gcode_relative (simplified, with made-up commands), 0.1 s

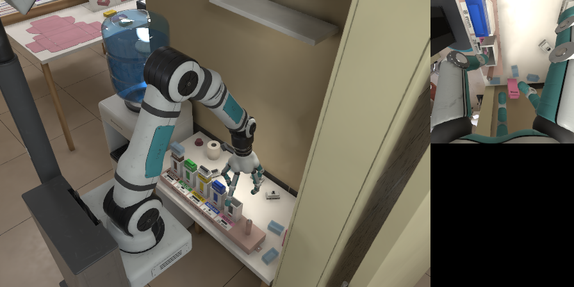R 485 -8 200, 0 -15 -99, 56 -82 13, 74, tips 0 -53 147, 113 -36 129, 24 33 147, -25 34 147, -113 -37 129. Base. Camera -191 -551 1185, 51 53 -68, 74 -68 3

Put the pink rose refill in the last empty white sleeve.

G91 G1 X2.8 Y-12.9 Z0.2 A-1.0 B-0.8 C-4.8 S53.9
M100 (thumb) 0.0 3.5 0.0
M100 (middle) -2.1 -2.9 0.0
M100 (ring) 2.1 -2.9 0.0
